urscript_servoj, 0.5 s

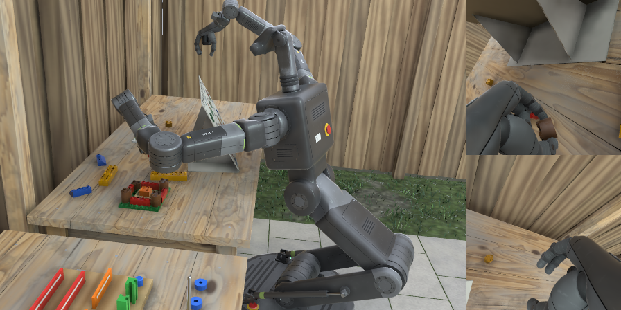R joints 145 43 -94 78 92 -88 35, 602 -261 352, 0 0 -100, 100 0 0, 44, tips 15 17 124, 24 76 125, 6 76 126, -10 40 66, -22 40 59. L joints 93 58 -66 91 115 -83 -68, 533 249 76, 12 -2 -99, 15 99 0, 15, tips 15 -25 124, 15 -66 125, 7 -44 64, -10 -41 57, -22 -41 51. Torso joints 119. Base. Camera -454 1519 724, 41 -83 -38, -88 -47 6
servoj([2.5336, 0.7559, -1.6347, 1.3664, 1.6068, -1.5401, 0.6155]) # right
rq_move(137) # right
set_thumb([0.015, 0.017, 0.124]) # right
set_index([0.024, 0.076, 0.125]) # right
set_middle([0.006, 0.076, 0.126]) # right
set_ring([-0.010, 0.040, 0.066]) # right
set_little([-0.022, 0.040, 0.059]) # right
servoj([1.6221, 1.0038, -1.1455, 1.5922, 2.0003, -1.4408, -1.1884]) # left
rq_move(214) # left
set_thumb([0.015, -0.025, 0.124]) # left
set_index([0.015, -0.066, 0.125]) # left
set_middle([0.007, -0.044, 0.064]) # left
set_ring([-0.010, -0.041, 0.057]) # left
set_little([-0.022, -0.041, 0.051]) # left
set_torso([0.119])
set_base([0.000, 0.000, 0.0000])

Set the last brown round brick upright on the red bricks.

servoj([2.5334, 0.7551, -1.6348, 1.3655, 1.6064, -1.5400, 0.6151]) # right
rq_move(139) # right
set_little([-0.021, 0.039, 0.059]) # right
servoj([1.5160, 1.2095, -1.1154, 1.8577, 1.8767, -1.0359, -1.2619]) # left
rq_move(253) # left
set_thumb([0.015, -0.038, 0.121]) # left
set_index([0.017, -0.055, 0.122]) # left
set_middle([0.007, -0.045, 0.063]) # left
set_ring([-0.010, -0.043, 0.056]) # left
set_little([-0.022, -0.042, 0.050]) # left
set_base([0.000, 0.000, 0.0001])
